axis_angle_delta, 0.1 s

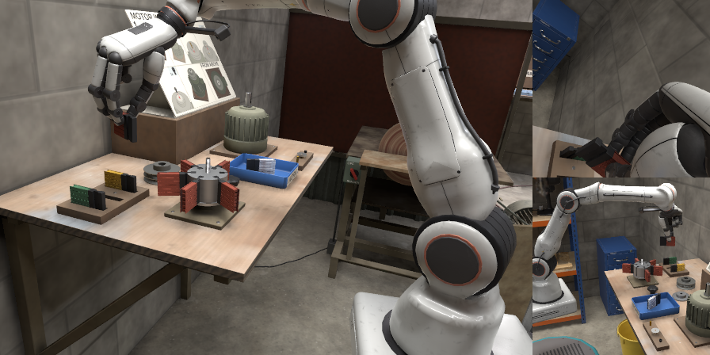R 676 -189 999, 22 0 -98, 58 80 13, 6, tips 22 54 176, 33 81 178, 9 81 177, -14 60 80, -31 60 72. Base. Camera 298 549 1185, 10 -93 -35, -99 -14 8

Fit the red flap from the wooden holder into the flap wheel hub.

position: -2.8 -0.5 1.1; rotation: 0.00 0.00 -1.00 15.0; gripper: 0.0; thumb: 0.4 2.9 -1.2; index: -0.3 -1.5 -0.6; middle: -0.1 -1.4 -0.7; ring: 0.0 0.1 -0.1; little: 0.1 0.0 0.0
base: 0.0 0.0 0.0
